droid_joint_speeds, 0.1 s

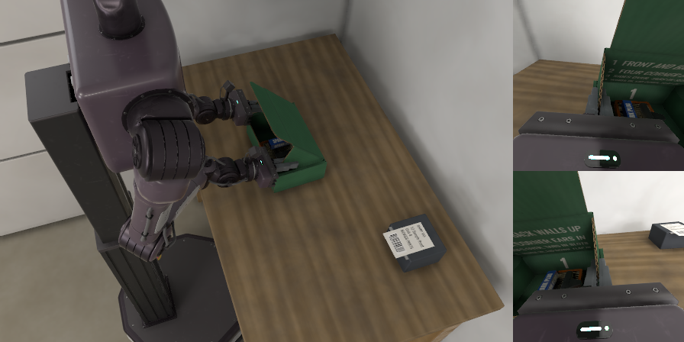R joints -20 -1 -47 82 47 12 5, 408 0 114, 97 2 -24, 1 -100 -1, 3. L joints -38 -1 1 100 -1 14 -1, 410 230 119, 97 1 -23, 1 -100 -1, 3. Torso joints 941. Base. Camera 56 -724 1235, 18 54 -82, 95 -31 0

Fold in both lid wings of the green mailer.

[0.00, 0.00, 0.00, 0.00, 0.00, 0.00, 0.00, 1.00, 0.00, 0.00, 0.00, 0.00, 0.00, 0.00, 0.00, 1.00, 0.000, 0.000, 0.000, 0.00]
